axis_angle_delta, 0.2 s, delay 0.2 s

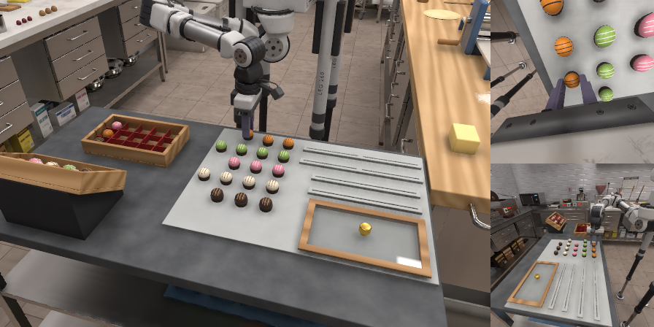R 540 37 45, -1 -1 -100, 100 9 -1, 28. Base. Camera 1403 371 603, -75 -30 -59, -37 93 0

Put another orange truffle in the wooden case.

position: 3.4 -6.3 4.7; rotation: -0.01 0.02 -1.00 16.0; gripper: 2.4
base: 0.0 0.0 0.0
